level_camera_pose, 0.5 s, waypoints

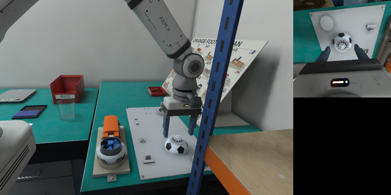R 122 294 462, 0 100 0, -98 0 -21, 79. Base. Camera 359, 2 36 93, 100 -5 0
R531574366500600500402500479079 B500500500

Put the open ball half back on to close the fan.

R531585366500600500402500479096
